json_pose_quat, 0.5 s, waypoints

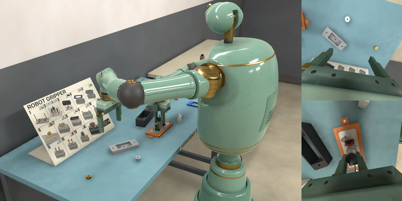R 386 16 52, 0 -2 -100, -100 -3 0, 27. L 431 361 187, 1 0 -100, 0 100 0, 110. Base. Camera -373 1303 845, 49 -77 -41, -85 -53 -2
{"right": {"position": [0.386, 0.016, 0.052], "rotation": [0.008, 0.716, -0.698, 0.008], "gripper": 0.027}, "left": {"position": [0.431, 0.361, 0.187], "rotation": [0.004, 0.000, 1.000, 0.000], "gripper": 0.110}, "base": [0.000, 0.000, 0.000]}

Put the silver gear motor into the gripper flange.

{"right": {"position": [0.386, 0.016, 0.044], "rotation": [0.005, 0.717, -0.697, 0.004], "gripper": 0.016}, "left": {"rotation": [0.000, -0.001, 1.000, 0.000]}, "base": [0.000, 0.000, -0.001]}
